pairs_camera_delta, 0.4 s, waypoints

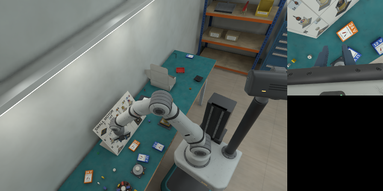R -143 308 1217, 10 60 80, 91 -38 16, 32. Base. Camera 1273, -11 -66 -74

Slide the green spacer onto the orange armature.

position x=-114 y=+15 z=-24 rotation rx=+2.6 ry=+4.2 rz=+6.4
